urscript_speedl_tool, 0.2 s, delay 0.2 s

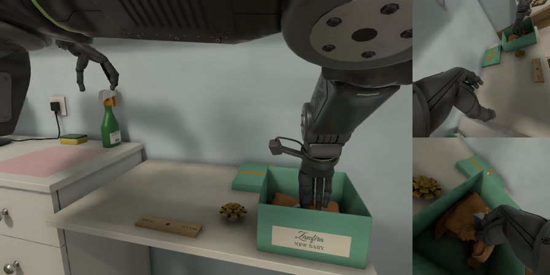R 201 262 481, -5 99 -16, 30 16 94, 0, tips 14 36 103, 18 48 105, 3 49 105, -10 43 103, -23 44 92. L -282 14 676, 0 100 0, -92 0 -38, 59, tips 12 -3 105, 18 -75 106, 3 -75 105, -11 -76 103, -23 -77 91. Base. Camera 326, 0 22 97, 100 2 0

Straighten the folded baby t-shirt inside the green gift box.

speedl(in_tool([0.000, -0.024, 0.030, 0.28, -0.01, 0.00]), a=5) # right
rq_move(254) # right
set_thumb([0.000, 0.000, 0.000]) # right
set_index([0.000, 0.000, 0.000]) # right
set_middle([0.000, 0.000, 0.000]) # right
set_ring([0.000, 0.000, 0.000]) # right
set_little([0.000, 0.000, 0.000]) # right
speedl(in_tool([0.000, 0.000, 0.000, 0.00, 0.00, 0.00]), a=5) # left
rq_move(67) # left
set_thumb([0.000, 0.000, 0.000]) # left
set_index([0.000, 0.000, 0.000]) # left
set_middle([0.000, 0.000, 0.000]) # left
set_ring([0.000, 0.000, 0.000]) # left
set_little([0.000, 0.000, 0.000]) # left
set_base([0.000, 0.000, 0.00])
